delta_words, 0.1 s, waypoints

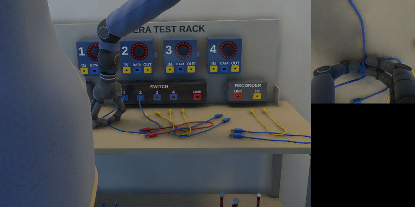R -202 489 1312, -11 99 11, -83 -3 -56, 12, tips 0 -19 159, 15 15 160, -15 16 161. Camera 1294, -1 30 95, 100 3 0

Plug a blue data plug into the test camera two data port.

R near 1 tipaway 0 close 3t500500500i500497500m500498500
